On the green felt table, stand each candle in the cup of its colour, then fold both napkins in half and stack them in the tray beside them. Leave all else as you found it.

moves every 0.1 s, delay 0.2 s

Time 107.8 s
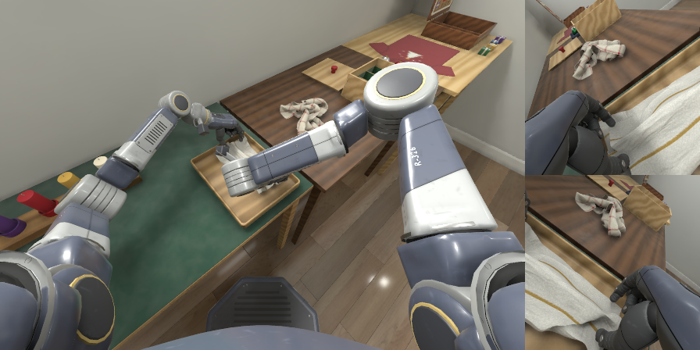C555 R505629341500599516568488572026t515518624i515575625m507543574r490540566l479539559e554547322 L472628380516599498418512444027t515482624i515424626m506457574r490459565l478461560e409592300 E500555

R491468490498496499500e498479496 L482466480501495502500
R487468486497492499500e499481496 L478471474501493502500
R484471482497489499500e498483496 L475476471500493503500
R483474480497488499500e495485496 L474478471500493503500e476494478
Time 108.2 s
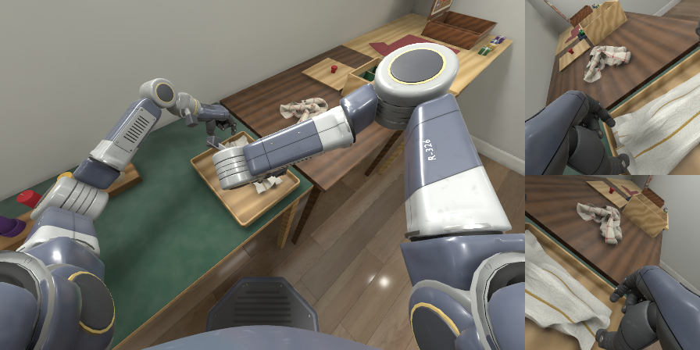C555 R500614336500599513562489578026t515518624i515575625m507544574r490540566l479539560e554539320 L464613371513599501422511438026t515482624i515424626m506457574r490460566l479461560e400590295 E500555

R483476481497489499500e494487496 L475479471500493503500e478493477
R484478482497490499500 L476480472500494503500
R488483486497493499500 L481484478500496502500
R492489491498495500500 L488489485500497502500
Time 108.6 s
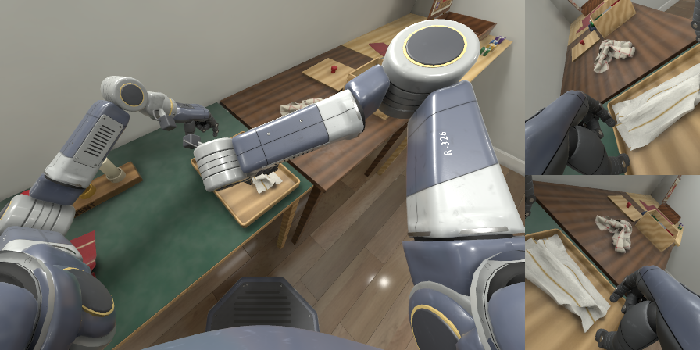C554 R493604328500600509548492587026t515518624i515575625m507544574r490540566l479539560e551533319 L452604359508600503429508430026t515482624i515424626m506457574r490460566l479461560e390588284 E500555

R497495495 L495494493
hold
hold
hold
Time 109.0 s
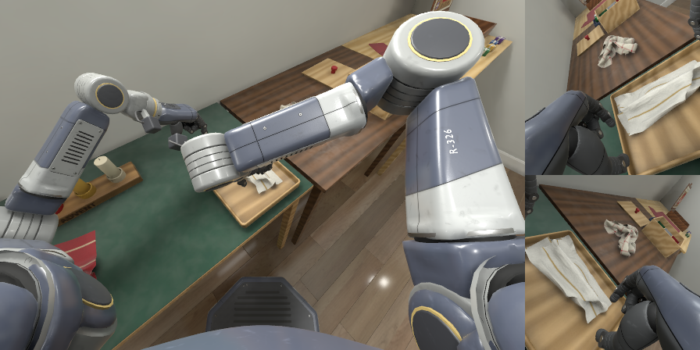C555 R491602327500600507545494589026t515518624i515575625m507544574r490540566l479539560e550531318 L450602357507600503430507429026t515482624i515424626m506457574r490460566l479461560e388587281 E500555

R502505503500501500500t500504500i500496500 L504505502t500499500i500502500
R504513506500503501500t501505499i501495499m500500499r500500499 L508512506499502500500
R507522511500505502500t500503500i500497500m499500500r499500500e504512504 L514521511498504500500i500501500
R510529514500506502500t500506499i500494499m500500499r500500499e504514504 L518528514498505500500
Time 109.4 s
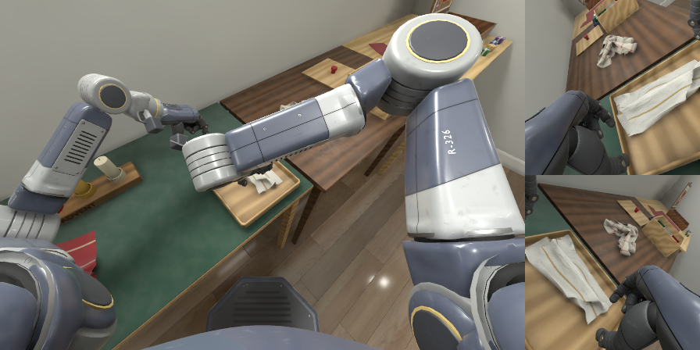C554 R492606329499600507548494588021t515522624i515571625m507544574r490540566l479539559e551533319 L452606359507600501428506430025t515481624i515425626m506457574r490460566l479461560e389588282 E500555

R510533515500508503500t500500501i500500501m500500501r500500501e504519505 L519531515497505500500
R510534514500509504500t500506499i500494499m500500499r500500499l500500499e504522505 L518532514497506500500
R508532511500510504500t500498500i500502500m500500501r500500501l501500500e503523505 L516532512497508500500
R506528508500510503500t500498500e501521504 L513529510497508501500
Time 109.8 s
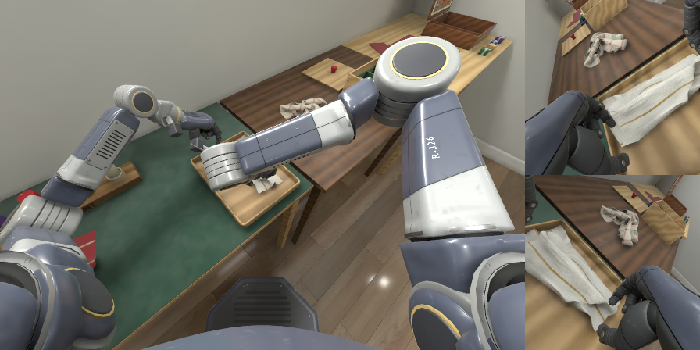C555 R496621335496600507559497581015t515526624i515568625m506543574r490540566l479539559e552541321 L460620365507600496422503437025t515481624i515425626m506457574r490460566l479461560e396591288 E500555

R504521504500508503500l500500501e499515502 L508523506497507501500
R502515500500506502500 L503516502498505500500
R501510499 L501511499
R501509499r500500499 L500510498
